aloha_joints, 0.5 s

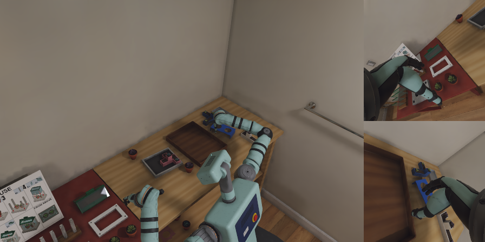R joints 125 114 -97 106 103 -104 109, 496 -541 142, 0 0 -100, 52 -86 1, 53, tips 12 7 104, 18 73 106, 3 72 105. L joints 39 112 32 110 150 -121 81, 412 339 315, 0 0 -100, -100 0 0, 81, tips 13 10 103, 18 -89 104, 3 -90 105. Torso joints 108. Base. Camera -211 910 1500, 44 -64 -63, -81 -58 3
[0.685, 1.962, 0.566, 1.923, 2.624, -2.115, 1.412, 1.00, 0.013, 0.010, 0.103, 0.018, -0.089, 0.104, 0.003, -0.090, 0.105, 2.190, 1.989, -1.701, 1.857, 1.800, -1.817, 1.895, 0.66, 0.012, 0.007, 0.104, 0.018, 0.073, 0.106, 0.003, 0.072, 0.105, 0.108, 0.000, 0.000, 0.000]

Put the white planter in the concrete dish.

[0.684, 1.964, 0.566, 1.922, 2.623, -2.112, 1.410, 1.00, 0.013, 0.010, 0.103, 0.018, -0.089, 0.104, 0.003, -0.090, 0.105, 2.307, 2.331, -1.757, 1.768, 1.818, -1.521, 1.014, 0.67, 0.013, 0.006, 0.104, 0.018, 0.073, 0.106, 0.003, 0.073, 0.105, 0.108, 0.000, 0.000, 0.000]
